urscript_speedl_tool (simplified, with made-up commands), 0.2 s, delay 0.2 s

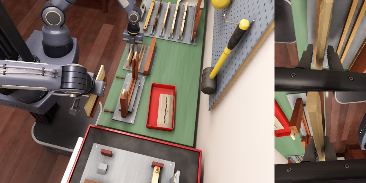R -138 672 429, 10 90 43, -97 0 22, 14. L -7 927 860, -6 97 -25, 97 0 -23, 28. Base. Camera 972, 2 85 53, 100 -3 0

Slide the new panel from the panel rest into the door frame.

right: speedl(in_tool([0.000, 0.000, 0.000, 0.00, 0.00, 0.00]), a=5)
right: rq_move(255)
left: speedl(in_tool([0.000, 0.000, 0.000, 0.00, 0.00, 0.00]), a=5)
left: rq_move(255)
set_base([0.000, 0.000, 0.00])
